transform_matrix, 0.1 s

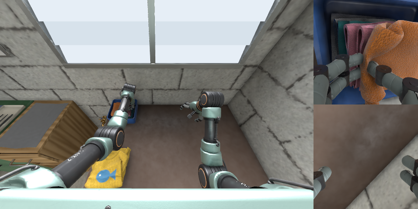R 511 -208 222, 34 10 -93, 65 69 31, 99, tips 0 -58 146, 12 58 146, -12 58 147. L 648 235 104, 12 28 -95, -2 96 28, 3, tips 0 9 143, 12 -11 145, -12 -11 146. Base. Head 0 50. Camera 131 0 768, 64 0 -77, 0 -100 0
right matrix: -0.681 0.649 0.339 0.511 0.713 0.694 0.104 -0.208 -0.168 0.313 -0.935 0.222; gripper: 0.099; thumb: 0.000 -0.058 0.146; index: 0.012 0.058 0.146; middle: -0.012 0.058 0.147
left matrix: -0.992 -0.020 0.122 0.648 0.015 0.961 0.277 0.235 -0.122 0.277 -0.953 0.104; gripper: 0.003; thumb: 0.000 0.009 0.143; index: 0.012 -0.011 0.145; middle: -0.012 -0.011 0.146
base: 0.000 0.000 0.000
head: 0.001 0.874

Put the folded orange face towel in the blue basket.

right matrix: -0.681 0.649 0.339 0.511 0.713 0.694 0.103 -0.208 -0.169 0.311 -0.935 0.222; thumb: 0.000 -0.059 0.146; index: 0.012 0.058 0.147
left matrix: -0.993 -0.020 0.121 0.649 0.016 0.958 0.285 0.230 -0.121 0.285 -0.951 0.101; gripper: 0.000; thumb: 0.000 -0.016 0.128; index: 0.012 0.010 0.134; middle: -0.012 0.011 0.135
head: 0.001 0.872
